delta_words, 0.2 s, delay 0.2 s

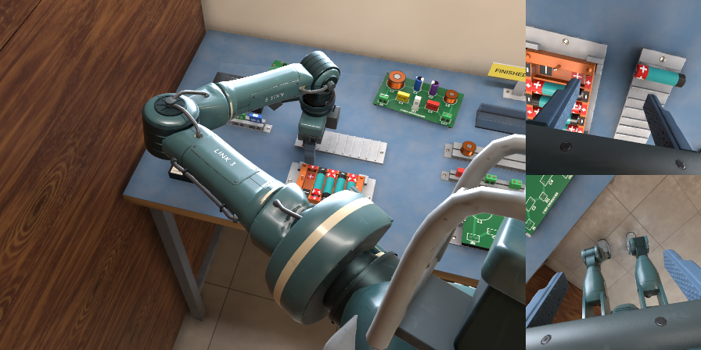R 456 747 323, 0 100 0, 65 0 -76, 110. L 76 917 716, 0 100 0, 28 0 96, 74. Base. Camera 1827, -3 82 57, 100 4 0

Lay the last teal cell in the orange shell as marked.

R right 0 L left 5 down 6 away 59 tipaway 0 B500500500
